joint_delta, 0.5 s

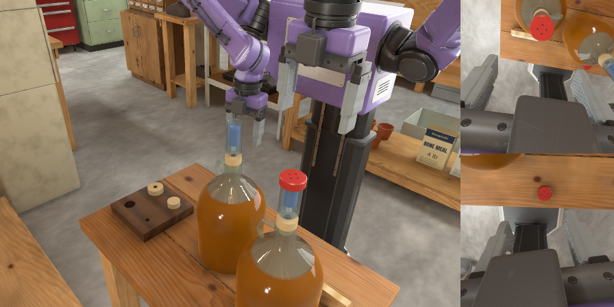R joints 123 23 60 124 87 71 -123, 354 -36 254, 3 1 -100, 21 -98 0, 66. L joints 152 28 31 83 -5 -102 55, 530 253 479, 0 0 -100, 0 -100 0, 94. Torso joints 759. Base. Camera 952 490 692, -62 -59 -52, -70 71 2

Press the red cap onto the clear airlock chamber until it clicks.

R347440372492316361693500 L500500500500500500500500 B500500500
